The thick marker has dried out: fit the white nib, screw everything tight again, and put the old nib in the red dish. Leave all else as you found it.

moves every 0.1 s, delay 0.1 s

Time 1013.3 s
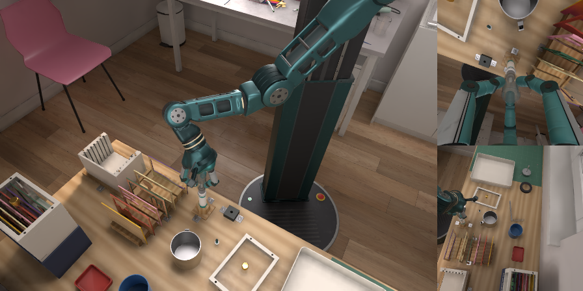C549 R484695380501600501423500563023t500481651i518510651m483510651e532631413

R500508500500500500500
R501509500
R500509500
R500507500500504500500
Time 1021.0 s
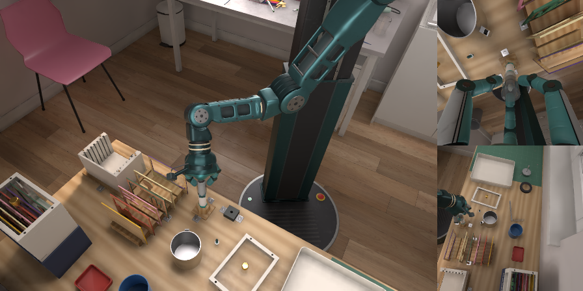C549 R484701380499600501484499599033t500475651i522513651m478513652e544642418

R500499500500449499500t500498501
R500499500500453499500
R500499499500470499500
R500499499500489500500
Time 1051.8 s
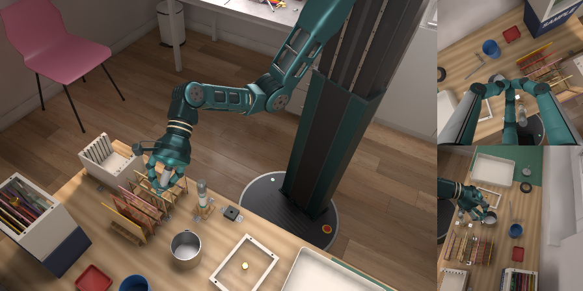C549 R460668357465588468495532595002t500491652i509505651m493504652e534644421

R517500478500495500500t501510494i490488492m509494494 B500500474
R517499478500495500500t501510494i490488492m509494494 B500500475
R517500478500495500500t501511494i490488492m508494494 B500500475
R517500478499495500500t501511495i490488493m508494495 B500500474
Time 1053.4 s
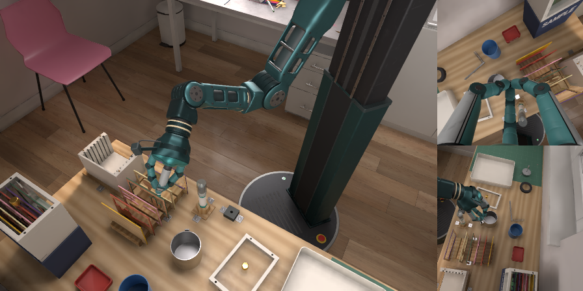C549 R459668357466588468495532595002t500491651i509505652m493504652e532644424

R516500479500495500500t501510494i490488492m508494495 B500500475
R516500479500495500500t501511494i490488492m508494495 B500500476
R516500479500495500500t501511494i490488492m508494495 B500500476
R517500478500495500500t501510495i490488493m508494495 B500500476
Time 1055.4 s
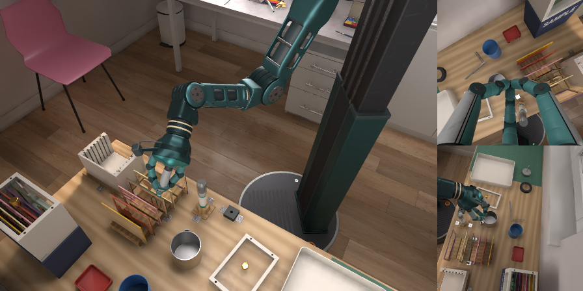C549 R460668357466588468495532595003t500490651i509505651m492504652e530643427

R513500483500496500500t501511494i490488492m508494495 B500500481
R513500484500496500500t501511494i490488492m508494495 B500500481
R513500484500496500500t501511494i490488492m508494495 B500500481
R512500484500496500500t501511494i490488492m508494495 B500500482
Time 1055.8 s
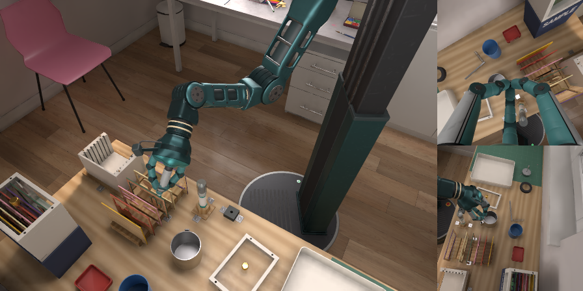C549 R460668357465588468495532595003t500490651i509505651m492504652e530643428

R513500483500496500500t501511494i490488492m508494495 B500500483
R512500484499496500500t501511494i490488492m508494495 B500500483
R512500485499496500500t501511494i490488492m508494495 B500500483
R511500486500497500500t501511494i490488492m508494495 B500500483
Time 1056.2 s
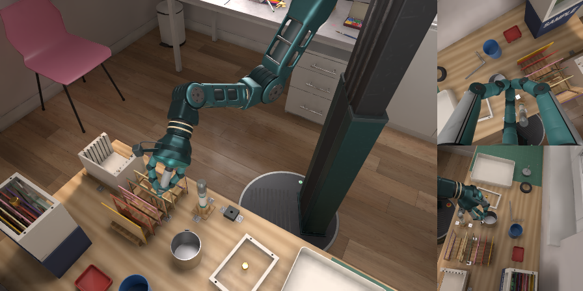C549 R460668356466588468494532594003t500490651i509505651m492504652e530642428

R511499486500497500500t501511494i490488492m508494495 B500499483
R511500486500497500500t501511494i490488492m508494495 B500499484
R511500485500496500500t501511494i490488492m508494495 B500499485
R511500486500496500500t501511494i490488492m508494495 B500499485
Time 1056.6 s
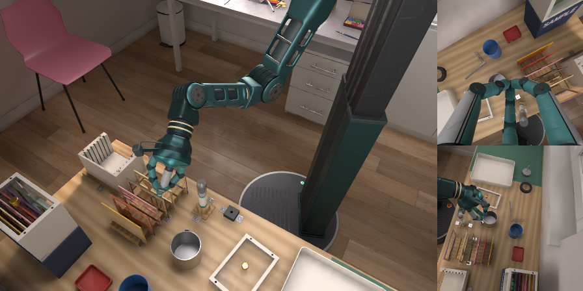C549 R460668356465588468495532595003t500490651i509505651m492504652e530642429

R510499487500497500500t501511494i490488492m508494495 B500499485
R510500488500497500500t501511494i490488492m508494495 B500499486
R510500487500497500500t501511494i490488492m508494495 B500499487
R510500487500497499500t501511494i490488492m508494495 B500499487
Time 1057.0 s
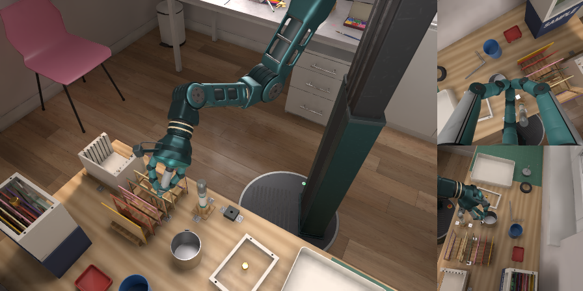C549 R460668356466588468494532595003t500490651i509505651m492504652e530641429

R509499489t501511494i490488492m508494495 B500499487
R508500490500498500500t501511494i490488492m508494495 B500499487
R508500490500497500500t501511494i490488492m508494495 B500499488
R509500489500497500500t501511494i490488492m508494495 B499499489
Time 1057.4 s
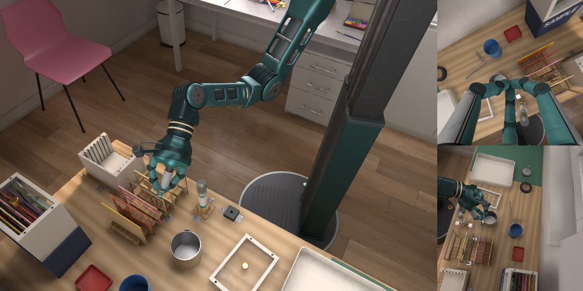C549 R460668356466588468494532595003t500490651i509505651m492504652e530641429

R509500489500497500500t501511494i490488492m508494495 B499499489
R508500490t501511494i490488492m508494495 B500499489
R507500491499498500500t501511494i490488492m508494495 B500499490
R506500491499498500500t501511494i490488492m508494495 B500499491
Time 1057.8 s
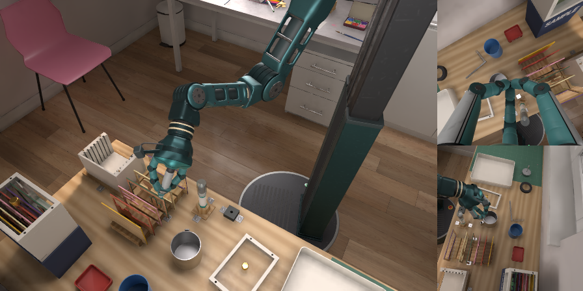C549 R461668355466588468494532595003t500490651i509505651m492504652e530641429

R506500492500498500500t501511494i490488492m508494495 B500499491
R506499492500498500500t501511494i490488492m508494495 B500499491
R507500492500498500500t501511494i490488492m508494495 B500499492
R506500492500498500500t501511494i490488492m508494495 B500499493
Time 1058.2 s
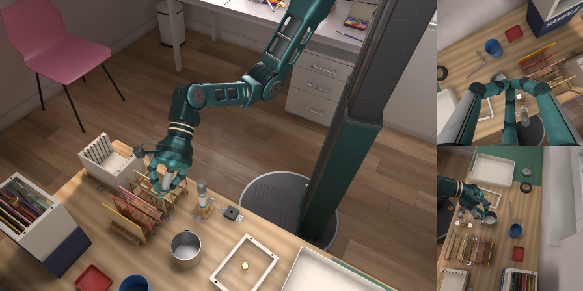C549 R461668355466588468494532594003t500490651i509505651m492504652e530641429

R505500493t501511494i490488492m508494495 B500499493
R505499494500499500500t501511494i490488492m508494495 B500499493
R505500494500498500500t501511494i490488492m508494495 B500499494
R505500495t501511494i490488492m508494495 B500499495
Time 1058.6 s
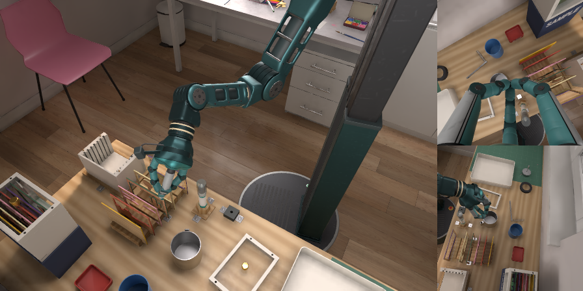C549 R461668355466588468494532595003t500490651i509505651m492504652e530640429

R504500495500499500500t501511494i490488492m508494495 B500499495
R503500496500499500500t501511494i490488492m508494495 B500499495
R503500496500499500500t501511494i490488492m508494495 B500499496
R504500496500499500500t501511494i490488492m507494495 B500499497
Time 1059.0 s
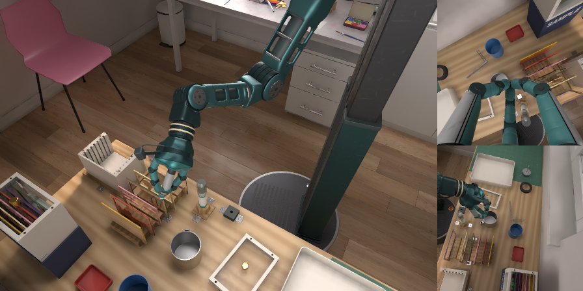C549 R462668354466588468493532595003t500490651i509505651m492504652e530640429

R503499496500499500500t501511494i490488492m507494495 B500499497
R502499497t501511494i490488492m507494495
R502500498t501511494i490488492m507494495 B500499498
R502500498500499500500t501511494i490488492m507494495
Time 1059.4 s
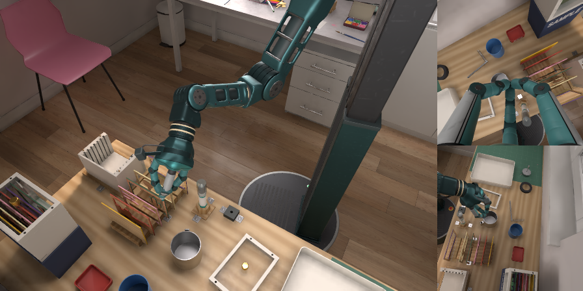C549 R462668354466588468493532594003t500490651i509505651m492504652e530640429

R502500498t501511494i490488492m507494495
R505500494500499500500t501511494i490488492m507494495
R509500489500498500500t501511494i490488492m507494495
R508500491t501511495i490488492m507494496 B501499501
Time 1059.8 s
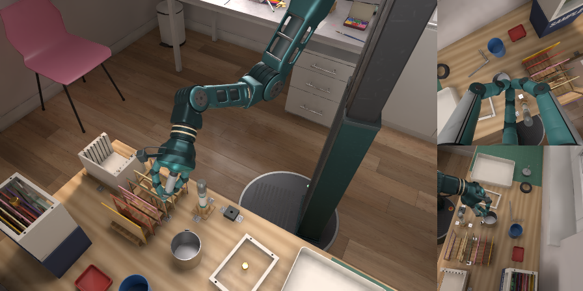C549 R464668352467588467491532594003t500490651i509505651m492504651e530640428

R505500497t501511495i490488492m507494496 B503499503
R504500500t501510495i490488493m507494496 B505499505
R504500500t501510494i490488492m508494495 B506499507
R505500500t501510494i490488492m508494495 B507500509
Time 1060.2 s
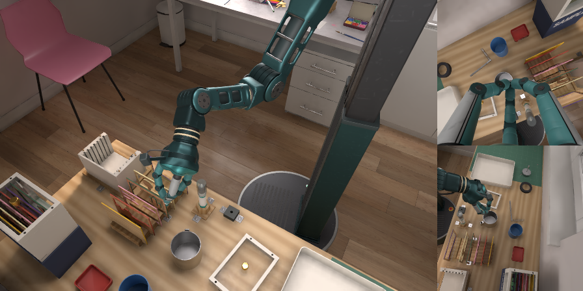C549 R465668350467588467490532594003t500491652i509505652m492504652e530640428

R506500499t501510494i490488492m508494495 B508500510
R507500500500501500500t501510494i490488492m508494495 B509500510
R506500502t501510494i490488492m508494495 B511500511
R505500503500502500500t501510494i490488492m508494495 B512500512
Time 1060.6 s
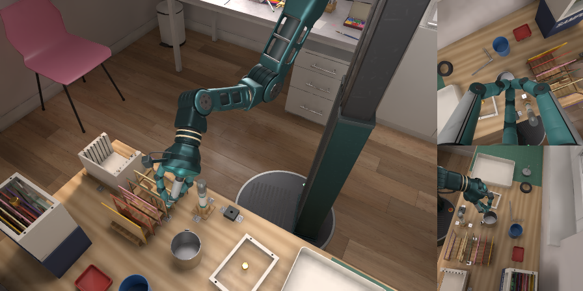C549 R467668349468588466489532594003t500491651i509505651m492504652e529641428

R505500503t501510495i490488492m507494495 B513500514
R507500503500502500500t501510495i490488492m507494495 B513500515
R507500504t501510495i490488492m507494495 B514500516
R508500503500502500500t501511494i490488492m507494495 B515500516
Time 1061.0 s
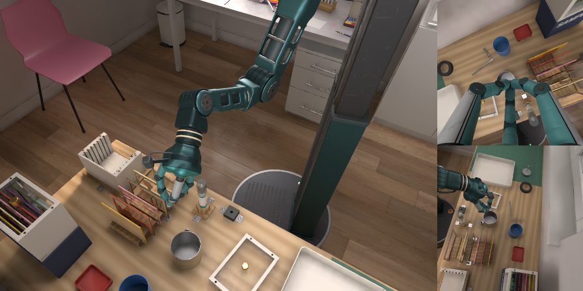C549 R467668348468588466489532594003t500490651i509505651m492504652e527643430

R507500504500502500500t501511494i490488492m507494495 B516500517
R507501505500502500500t501511494i490488492m507494495 B516500518
R507500505500502500500t501511494i490488492m507494495 B517500519
R507500504500503500500t501511494i490488492m507494495 B517500519
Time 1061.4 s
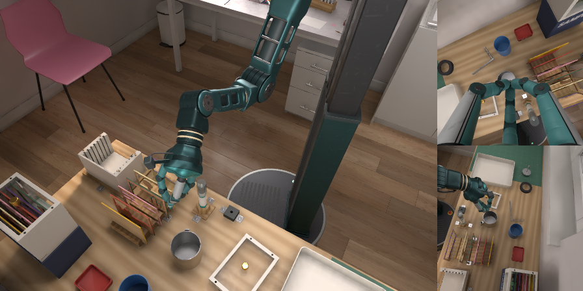C549 R468668348468588466488532594003t500490651i509505651m492504652e524645432

R507500505500503500500t501511494i490488492m507494495 B517500520
R508500505500503500500t501511494i490488492m507494495 B517500519
R508500505500502500500t501511495i490488492m507494496 B517500519
R506500506500502500500t501511495i490488492m507494496 B517501519
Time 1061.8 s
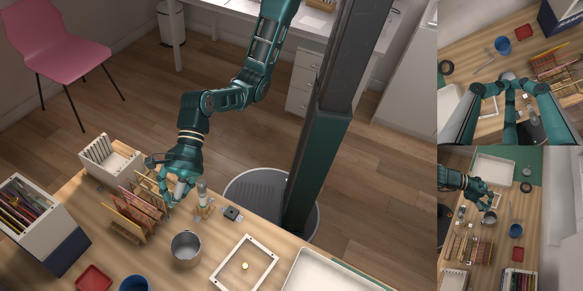C549 R468668348468588466488532594003t500490651i509505651m492504652e521646434

R505500506500503500500t501510495i490488492m507494496 B517501519
R505500506500503500500t501510494i490488492m508494495 B516501518
R505500506500503500500t501510494i490488492m508494495 B516501517
R504500506500503500500t501510494i490488492m507494495 B515501515
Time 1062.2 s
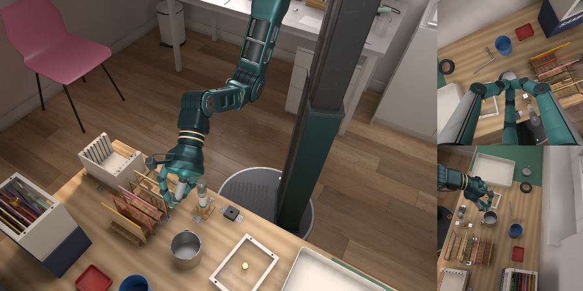C549 R468668348468588465487532594003t500491652i509505651m492504652e518648435

R504500506500503500500t501510494i490488492m507494495 B514501514
R503500507501503500500t501510494i490488492m507494495 B514501513
R503500506t501510494i490488492m507494495 B513501512
R502500506500502500500t501510494i490488492m507494495 B512501510
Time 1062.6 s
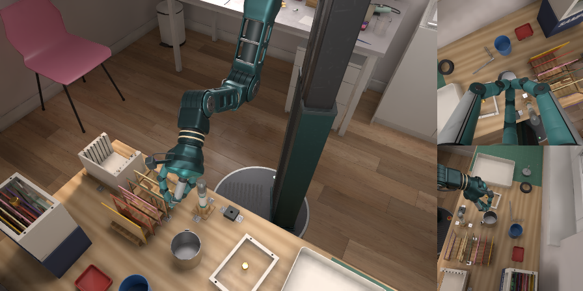C549 R468668348468588466488532594003t500490651i509505651m492504652e515649437

R502500506500503500500t501510494i490488492m507494495 B511501509
R501500505500503500500t501510494i490488492m507494495 B510501507
R501500504500502500500t501510495i490488493m507494496 B509501506
R501500504t501510495i490488493m507494496 B507501505
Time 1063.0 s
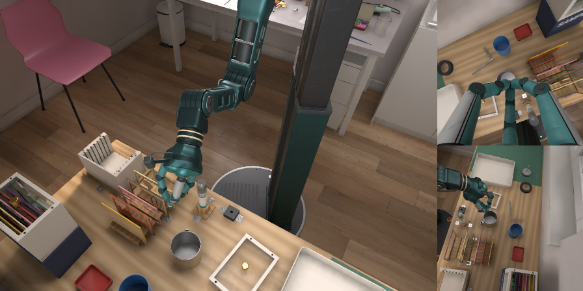C549 R467668349468588466488532594003t500490651i509505651m492504652e512650438

R500500504500501500500t501511495i490488492m507494496 B506501504
R500500503500502500500t501511494i490488492m507494495 B505501503
R500500503t501511494i490488492m507494495 B504501502
Rt501510495i490488492m507493495
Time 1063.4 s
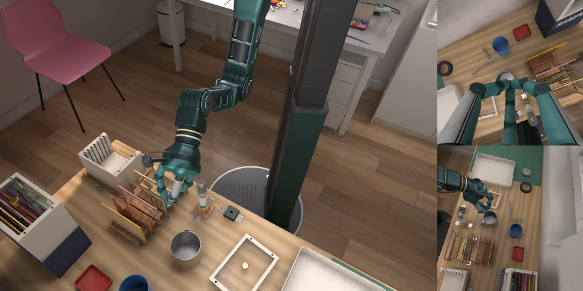C549 R466668349468588466489532594003t500491651i509505652m492504652e510650439

R499500502t501510495i490488492m507494495 B501501500
R499499501500501500500t501510495i490488492m507494495
R499499501t501511494i490488492m507494495
R499500500t501511494i490488492m507494495
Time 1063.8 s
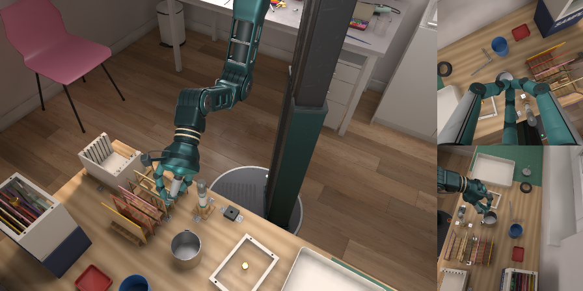C549 R466668350467588466490532594003t500490651i509505652m492504652e509650439

Rt501511494i490488492m507494495
Rt501510494i490488492m507494495
Rt501510495i490488492m507494496
Rt501510495i490488492m507494496
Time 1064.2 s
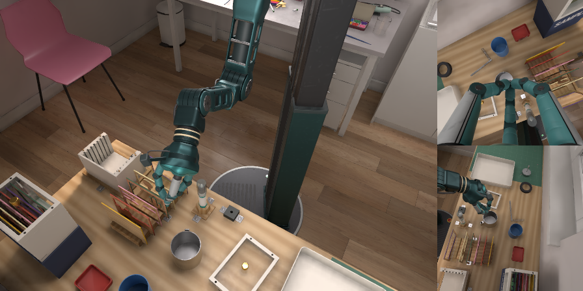C549 R465668350467588466490532594003t500491651i509505652m492504652e509650439

Rt501510495i490488492m507494496
Rt501511494i490488492m507493495
R499500500t501511494i490488492m507493495 B500500500
R493497497499503499500t501511494i490488492m507493495
R486494492498505497500t501511494i490488492m507493495
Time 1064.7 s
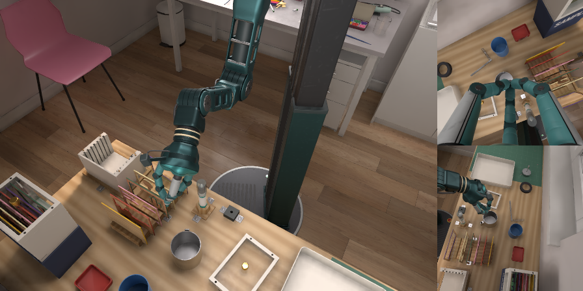C549 R465668350467588466490532594003t500490651i509505652m492504652e509650439

R478492487498506496500t501510494i490488492m507493495
R471490483497506497500t501510494i490488492m507493495
R464486480497506497500t501510494i490488492m507493495
R460484478498506497500t501510495i490488492m507493495
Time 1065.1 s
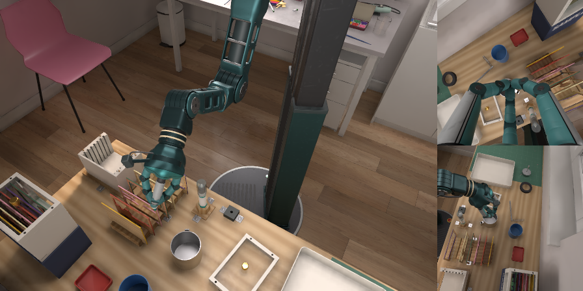C549 R456664345469589466499535594003t500490651i509505652m492504652e504647433

R458483477498507497500t501510495i490488492m507493495
R458484477497507497500t501510495i490488492m507493495
R458484477497506497500t501511494i490488492m507493495
R457483477497506497500t501511494i490488492m507493495
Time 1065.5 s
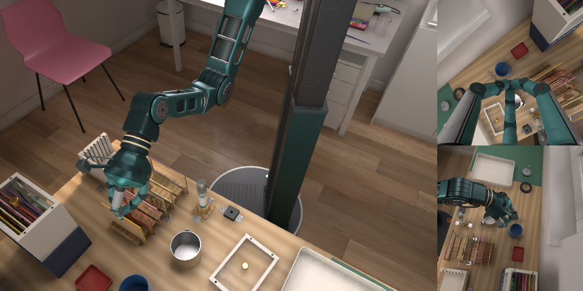C549 R439658335470589467511538592003t500490651i509505652m492504652e492637421

R458483477497506497500t501511494i490488492m507493495
R459484477497507497500t501511494i490488492m507493495
R463486479497507497500t501511494i490488492m507493495
R468487482498506498500t501511494i490488492m507493495
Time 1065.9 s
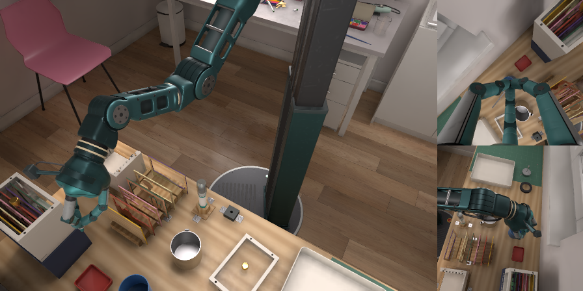C549 R420651324472590466521540589003t500490651i509505652m492504652e480622410

R476490487498506498500t501511494i490488492m507493495
R483493491497506498500t501511494i490488492m507493495
R491496495t501511494i490488492m507493495
R497498498499501500500t501511494i490488492m507493495
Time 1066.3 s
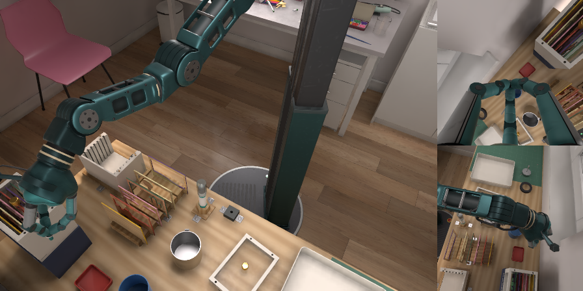C549 R409647318473590466531542585003t500490651i509505652m492504652e473607404

Rt501511494i490488492m507493495
Rt501511494i490488492m507493495
Rt501510494i490488492m507493495
R500503500t501510494i490488492m507493495
R500506500t501510495i490488492m507493495e500505500
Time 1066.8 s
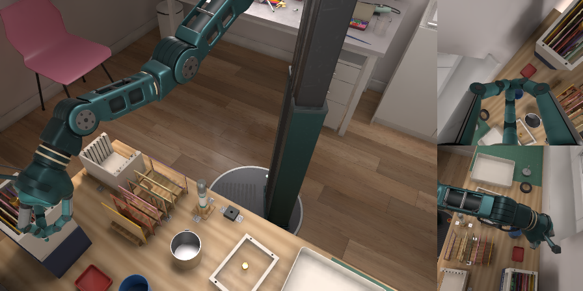C549 R408646318472590465532543585003t500490651i509505652m492504652e472605403

R500510500t501510495i490488492m507493495e500511500
R500514500t501510495i490488492m507493495e500516500
R500518500t501511494i490488492m507493495e500518500
R500522500t501511494i490488492m507493495e500519500
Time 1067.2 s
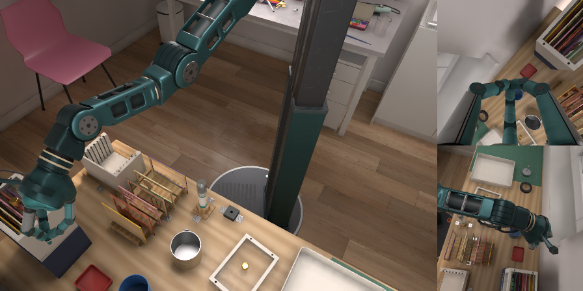C549 R409651317472590465532543585003t500490651i509505652m492504652e472609403

R500524501t501511494i490488492m507493495e500519500
R500521501t501511495i490488492m507493495e500518500
R500517500t501510495i490488492m507493495e500517500
R500518500t501510495i490488492m507493495e500517499
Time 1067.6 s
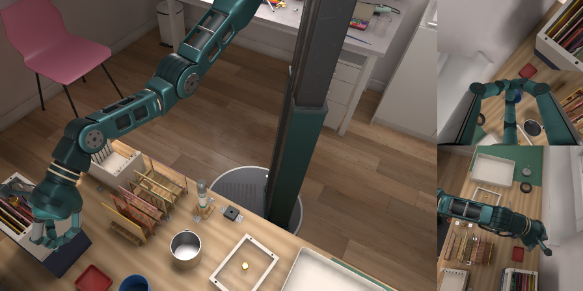C549 R408660318472590465532542585002t500490651i509505652m492504652e472617403

R500517500t501510494i490488492m507493495e500517499
R500517500t501510494i490488492m507493495e500517500
R500516500t501510494i490488492m507493495e500517499
R500516500t501510495i490488492m507493495e500518499
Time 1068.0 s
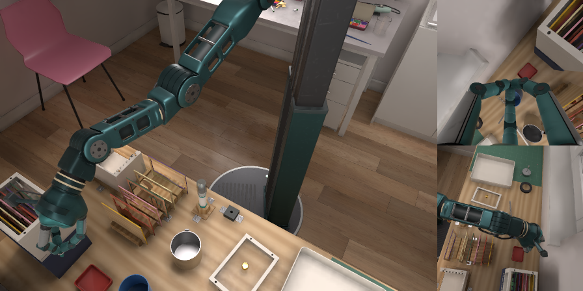C549 R408668318472590465532543585002t500490651i509505652m492504652e472625403

R500518500t501510495i490488492m507493495e500519500
R500520500t501510495i490488492m507493495e500519500
R500520500t501511494i490488492m507493495e500519500
R500519500t501511494i490488492m507493495e500519500
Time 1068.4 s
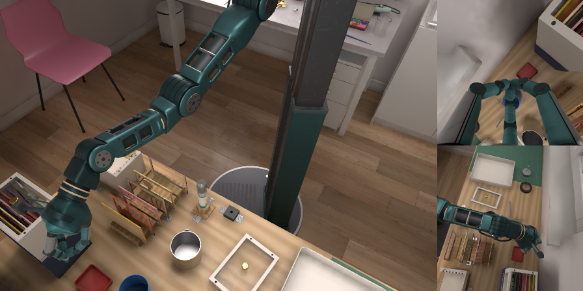C549 R408676317472590465532543585003t500490651i509505652m492504652e472633403

R500518501t501511494i490488492m507493495e500519500
R500517501t501510494i490488492m507493495e500518500
R500516500t501510495i490488492m507493495e500517500
R500517500t501510495i490488492m507493495e500518499
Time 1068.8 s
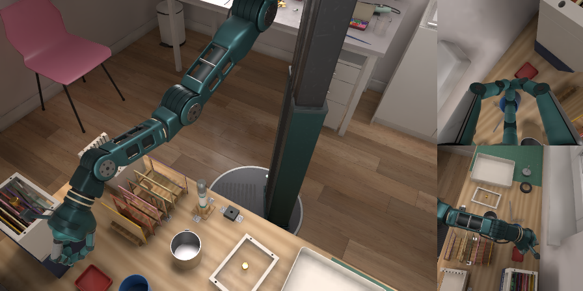C549 R408684318472590465532543585003t500490651i509505652m492504652e472641403

R500518500t501510495i490488492m507493495e500519499
R500520500t501511494i490488492m507493495e500520500
R500519500t501511494i490488492m507493495e500520500
R500520500t501511494i490488492m507493495e500520500
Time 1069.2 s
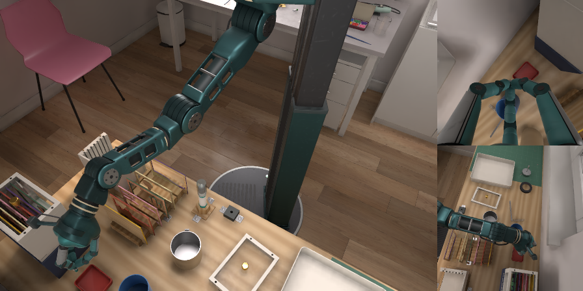C549 R408692317472590465532543585003t500490651i509505652m492504652e472649403

R500520500t501510495i490488492m507493495e500520500
R500520500t501510495i490488492m507493495e500520500
R500519500t501510494i490488492m507493495e500520500
R500520501t501511494i490488492m507493495e500520500
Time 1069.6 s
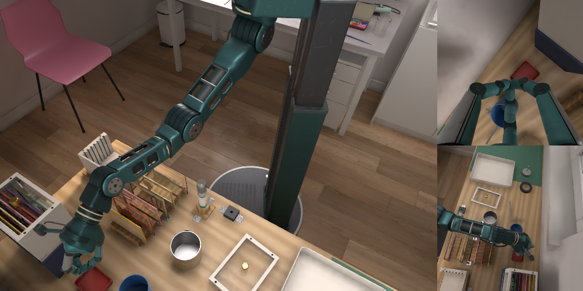C549 R408701317472590465532543585003t500490651i509505652m492504652e472658403

R500518501t501511494i490488492m507493495e500519500
R500517500t501510495i490488492m507493495e500518500
R500519500t501510495i490488492m507493495e500518499
R501519500t501510495i490488492m507493495e500519500
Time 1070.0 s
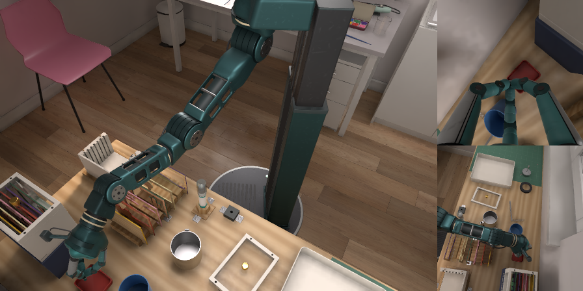C549 R408709318472590465532543585002t500491651i509505652m492504652e472666403

R501517500t501510494i490488492m507493495e500518500
R500514500t501511494i490488492m507493495e500517499
R500510500t501511494i490488492m507492495e499516499
R500505501t501510495i490488492m507492495e499511498
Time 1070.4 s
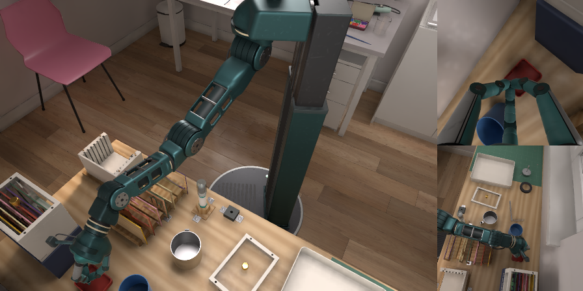C549 R409716317472590465532542585002t500491651i509505652m492504652e472674403

Rt501510495i490488492m507492495
Rt501510495i490488492m507492495
R500501500t501510494i490488492m507492495
R500501500t501511494i490488492m507492495
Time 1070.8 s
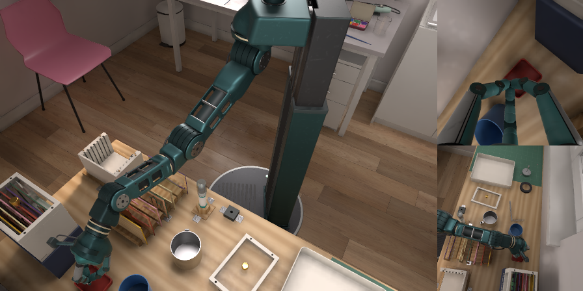C549 R409717318472590465532542585003t500490651i509505652m492504652e472677403

Rt501511494i490488492m507492495
R500503500t501510495i490488492m507492495
R500509500t501510495i490488492m507492495
R500514500501500499500t501510495i490488492m507492495
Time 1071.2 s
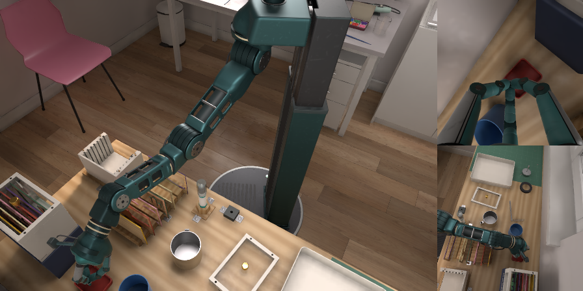C549 R409718318472590465532542585002t500491651i509505652m492504652e472677403

R500517501t501510494i490488492m507492495
R500515500t501511494i490488492m507492495
R500513501t501511494i490488492m507492495
R500509500t501510495i490488492m507492495
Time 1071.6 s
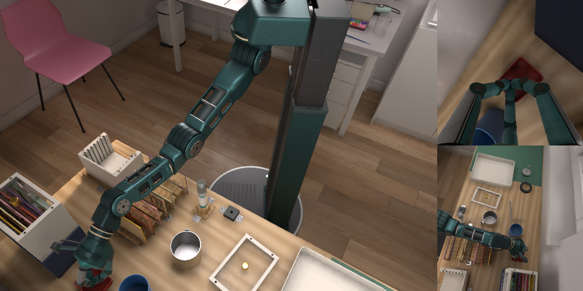C549 R408725318473590466532541585002t500491651i509505652m492504652e472675403

R500507500t501509495i490488492m507492495
R500504500t501510495i490488492m507492495
R500502500t501510494i490488492m507492495
Rt501510494i490488492m507492495
